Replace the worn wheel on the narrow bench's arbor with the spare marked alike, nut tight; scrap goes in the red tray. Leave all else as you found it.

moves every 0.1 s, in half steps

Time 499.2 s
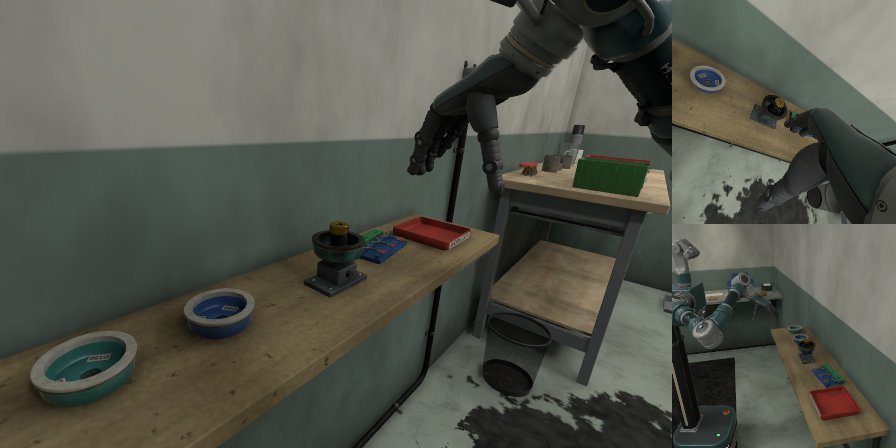C518 R532518358500600500441500581096t515488623i521606624m504606625r487607622l472604602e617511355

R500500497
B504498504
B513492512
B525485524
B536480534
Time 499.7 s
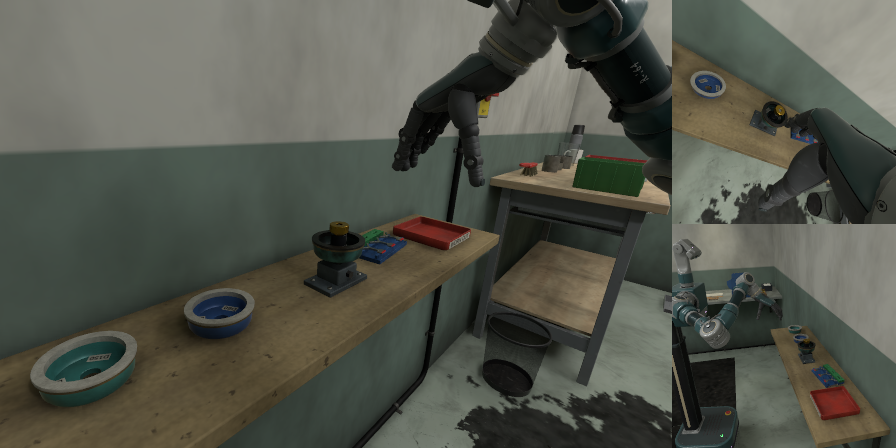C518 R525518364500600500437500578096t515488623i521606624m504606625r487607622l472604602e612511362

B543477541
B544475542
B541477539
B534481532
R505498490 B524487523
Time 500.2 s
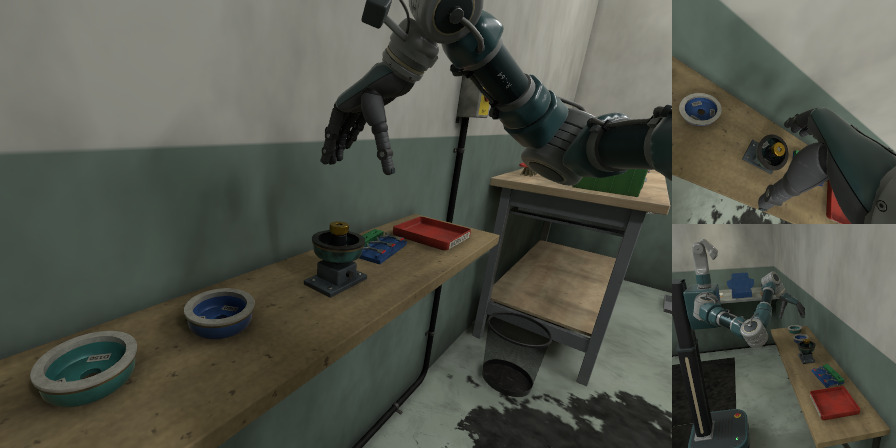C518 R501519382501600500426501568096t515488623i521606624m504606625r487607622l472604602e589511392

B511494511
hold
hold
hold
hold
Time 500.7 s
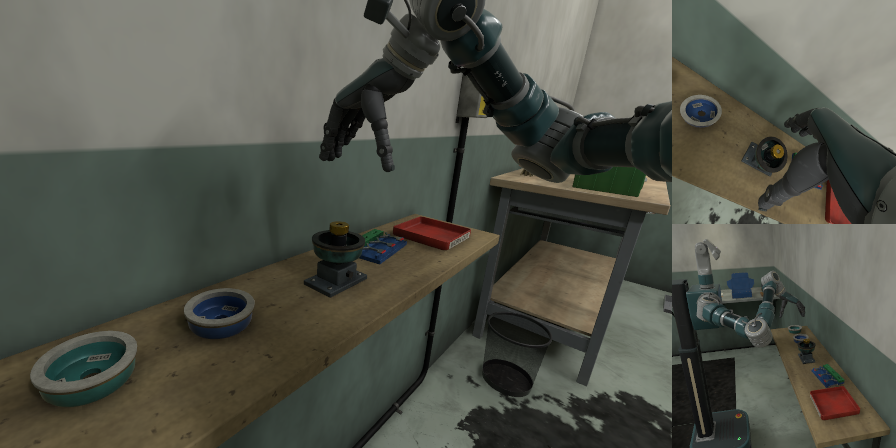C518 R502518380500600501426500567096t515488623i521606624m504606625r487607622l472604602e587510395

hold
hold
hold
hold
hold
R502502496
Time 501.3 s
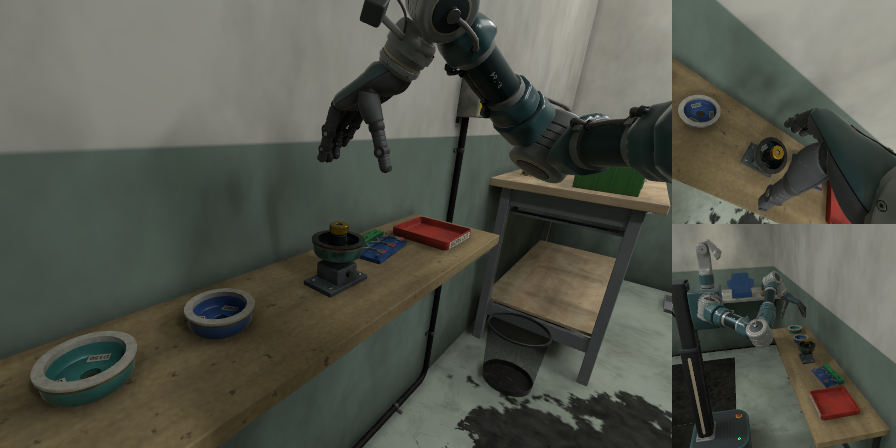C518 R502518382500600500426500567096t515488623i521606624m504606625r487607622l472604602e587510395

hold
Ri501500500r500487501l500497502
Ri502500500m501500500r500460494l502476507
Ri502500500m502500500r502440468l506444494
Rm502500500r503451451l507441464
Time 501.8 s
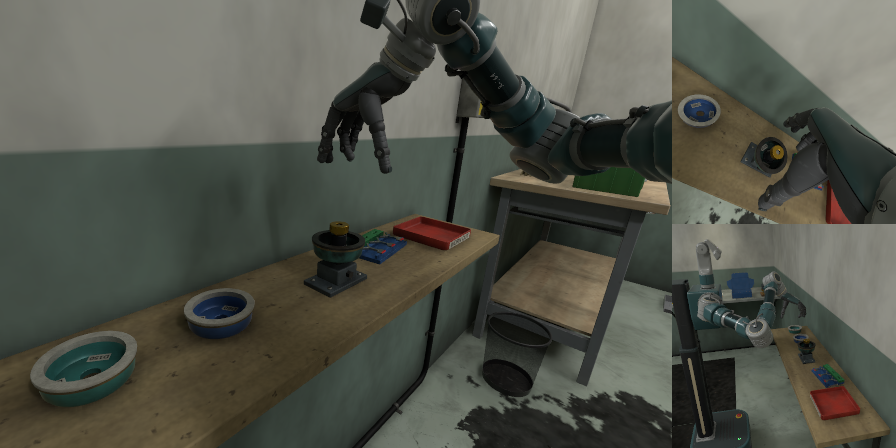C518 R502519382500600500426500567096t515488623i523605624m505606625r487562612l474573609e587510395

Rr502478455l504465454
Rr501496477l501493469
Rl500501487
Rr500500498
Rr500500498 E490500
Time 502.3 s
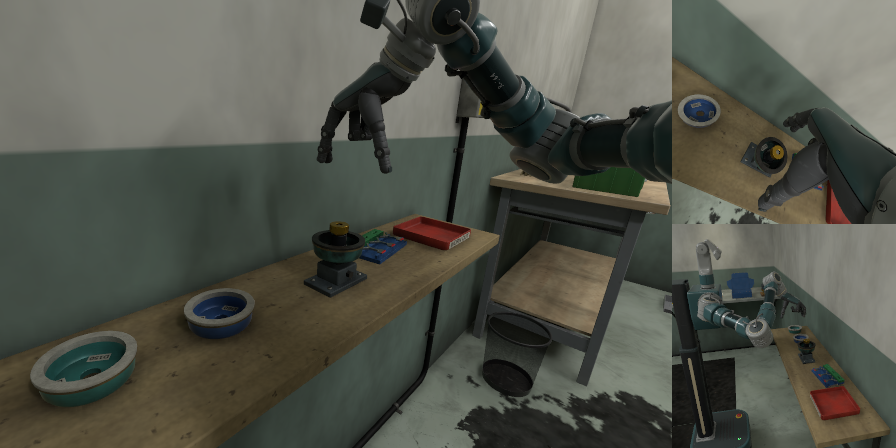C518 R502519382500600500426500567096t515488623i523606624m506606625r490540567l478539561e587510395

E470500
E454500
E454500
hold
hold
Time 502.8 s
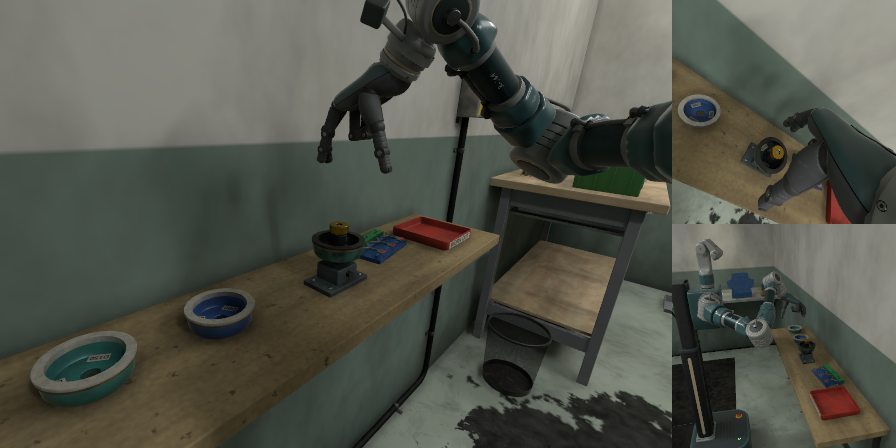C518 R502519382500600500426500567096t515488623i523606624m506606625r490540566l479539560e587510395

hold
hold
hold
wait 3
R498502493499500502500
R494504485493500502500
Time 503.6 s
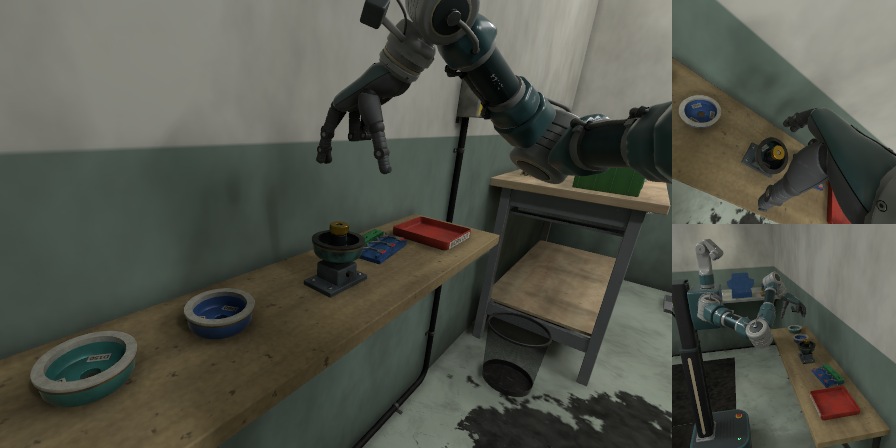C518 R502519381500600499426500567096t515488623i523606624m506606625r490540566l479539560e587511395

R490506477486500504500e493502499
R488510470481500508500e503500500
R487512462477500510500e507502501
R484514452468500511500e501502498
R481512444460502512500e501500498
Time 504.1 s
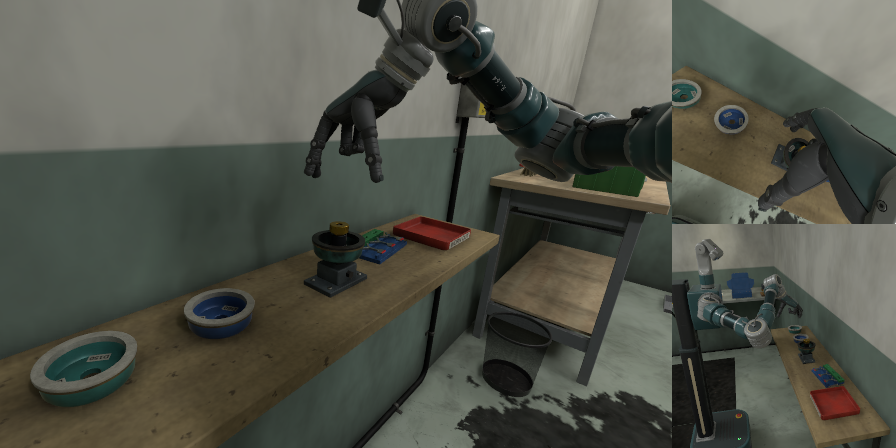C518 R497522371492597476426510566096t515488623i523606624m506606625r490540566l479539560e589510395

R478510437453506511500e503502500
R481506431446510511500e506502499
R483500425439514510500e508500499
R484492424430516508500e511500499
R484482426422522505500e511500499
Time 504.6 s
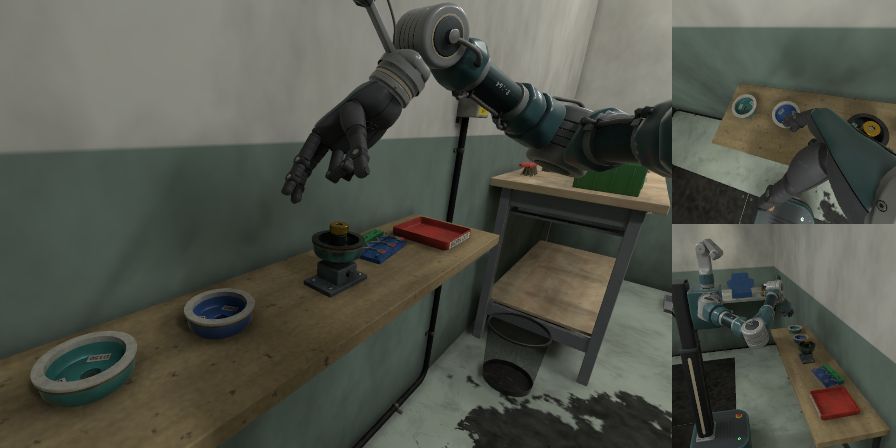C518 R492521350479567429431542560096t515488623i523606624m506606625r490540566l479539560e594508395

R482470432413528500500e513502500
R480458441406532497500e511504499
R480448458399538492500e512502497
R476444479393542484500e510500497
R472442503388546480500e510502497
